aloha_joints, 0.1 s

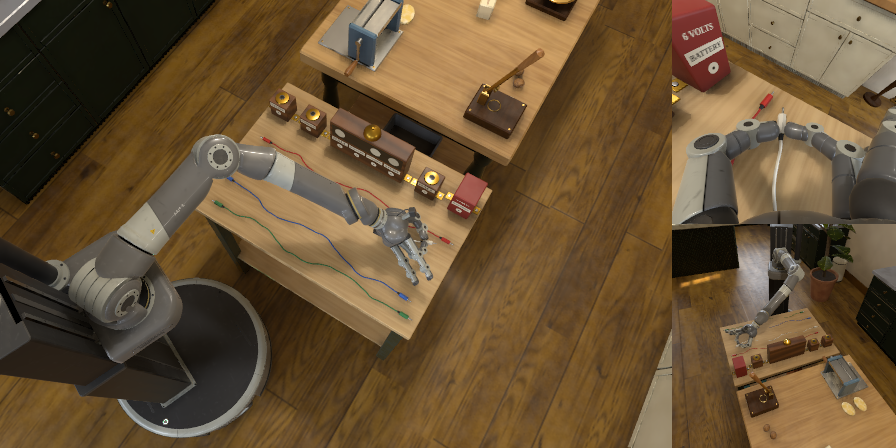R joints -22 80 -53 81 121 0 29, 826 -288 47, 54 -63 -55, -67 -72 16, 5, tips 0 -18 158, 30 126 155, 0 10 161, -30 123 158. Torso joints 736. Camera 310 -525 1466, 22 29 -93, 81 -59 0
[-0.386, 1.393, -0.928, 1.406, 2.107, 0.002, 0.503, 0.03, 0.000, -0.018, 0.158, 0.030, 0.126, 0.155, 0.000, 0.010, 0.161, -0.030, 0.123, 0.158, 0.736]

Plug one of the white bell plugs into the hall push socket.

[-0.501, 1.529, -1.159, 1.489, 2.236, 0.330, 0.338, 0.00, 0.000, 0.000, 0.147, 0.030, 0.126, 0.155, 0.000, -0.019, 0.139, -0.030, 0.126, 0.155, 0.736]
